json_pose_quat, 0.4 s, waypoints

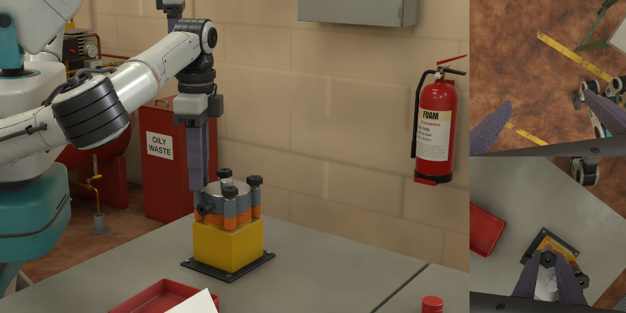R 426 -136 164, 0 0 -100, 23 97 0, 26. L 351 445 296, 0 0 -100, 0 -100 0, 128. Camera 484 -1299 572, 1 95 -30, 100 -1 -2
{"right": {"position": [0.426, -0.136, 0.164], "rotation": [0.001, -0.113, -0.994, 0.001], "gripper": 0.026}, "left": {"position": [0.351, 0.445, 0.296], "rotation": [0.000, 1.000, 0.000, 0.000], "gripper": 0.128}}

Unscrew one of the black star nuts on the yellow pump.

{"right": {"position": [0.426, -0.136, 0.165], "rotation": [0.001, 0.195, -0.981, 0.001], "gripper": 0.036}}
